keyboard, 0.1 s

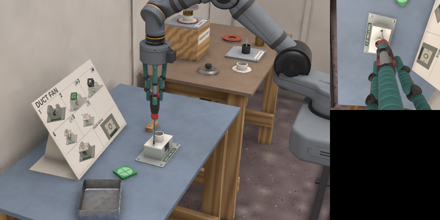R -23 730 1528, 0 100 0, -85 0 -53, 31. Base. Camera 1792, 1 45 89, 100 -2 0

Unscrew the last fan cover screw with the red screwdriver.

> x31
